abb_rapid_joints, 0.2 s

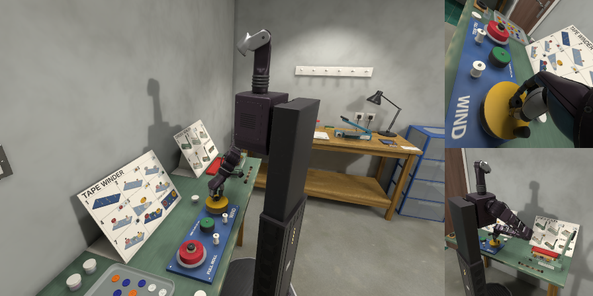R joints 43 19 -113 127 6 -66 51, 184 98 82, -1 0 -100, 31 95 0, 12, tips 10 21 105, 16 54 105, 5 38 59, -8 35 51, -18 34 48. Torso joints 792. Base. Camera -344 758 686, 56 -74 -38, -80 -61 1
MoveAbsJ [43.5,19.1,-112.5,126.9,5.6,-65.9,50.5], vmax, fine, tool0;
g_MoveTo 12.4;
Set_thumb [10.1,20.6,104.8];
Set_index [16.1,53.6,105.1];
Set_middle [5.2,37.5,59.3];
Set_ring [-8.1,35.3,51.4];
Set_little [-18.3,33.7,47.9];
Set_torso [791.7];
Set_base [0.0,0.0,0.0];

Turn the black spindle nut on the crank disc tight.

MoveAbsJ [43.4,19.1,-112.5,126.9,5.6,-66.0,50.6], vmax, fine, tool0;
g_MoveTo 0.0;
Set_thumb [15.7,28.2,102.4];
Set_index [13.7,47.6,103.3];
Set_middle [5.2,37.5,58.9];
Set_little [-18.1,33.7,48.0];
Set_base [-0.1,0.0,0.0];
